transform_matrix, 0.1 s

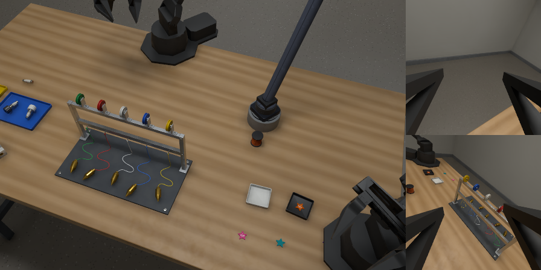R 276 -309 303, 23 91 -35, 93 -10 36, 66. L 257 469 320, 96 0 -27, 4 -98 17, 66. Camera 569 504 907, -33 -50 -80, -83 56 0
right matrix: -0.298 0.926 0.230 0.276 0.406 -0.095 0.909 -0.309 0.864 0.364 -0.348 0.303; gripper: 0.066
left matrix: 0.263 0.043 0.964 0.257 0.179 -0.984 -0.005 0.469 0.948 0.174 -0.266 0.320; gripper: 0.066

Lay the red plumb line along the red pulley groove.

right matrix: -0.392 0.901 0.186 0.296 0.455 0.014 0.891 -0.293 0.800 0.434 -0.415 0.301
left matrix: 0.262 0.044 0.964 0.257 0.178 -0.984 -0.004 0.469 0.948 0.173 -0.266 0.320
